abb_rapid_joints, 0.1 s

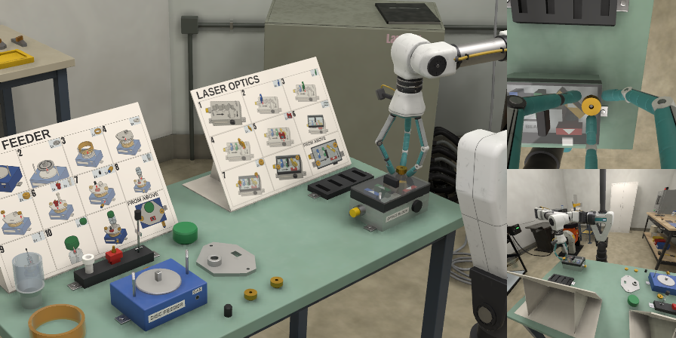R joints 112 56 -100 132 100 -87 -170, 467 -191 86, 0 0 -100, -42 -91 0, 33, tips 0 -23 199, 20 11 199, -20 11 200. Torso joints 289. Base. Camera -775 1225 946, 72 -56 -42, -61 -79 1
MoveAbsJ [112.2,56.1,-99.9,132.3,99.9,-87.3,-170.1], vmax, fine, tool0;
g_MoveTo 32.9;
Set_thumb [0.0,-22.6,199.1];
Set_index [19.9,11.1,199.4];
Set_middle [-20.1,11.3,199.7];
Set_torso [288.9];
Set_base [0.0,0.0,0.0];

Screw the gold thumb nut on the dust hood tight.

MoveAbsJ [112.4,56.0,-100.0,132.4,100.0,-87.4,-163.8], vmax, fine, tool0;
g_MoveTo 20.8;
Set_thumb [0.0,-15.9,199.1];
Set_index [16.0,9.1,199.4];
Set_middle [-15.3,8.4,199.7];
